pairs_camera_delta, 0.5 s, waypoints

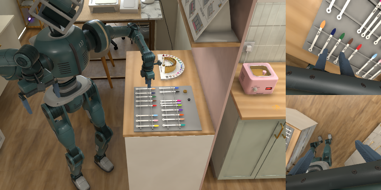R -376 27 986, 1 73 68, -68 50 -53, 110. L 33 -69 1662, 1 73 68, 33 64 -69, 30. Base. Camera 1191, -1 -73 -68

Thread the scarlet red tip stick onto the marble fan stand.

R: position x=+0 y=+0 z=+0 | L: position x=-31 y=+102 z=-32 rotation rx=-0.1 ry=+12.2 rz=+11.7 | base forward=+0 left=+0 turn_left=+0.0
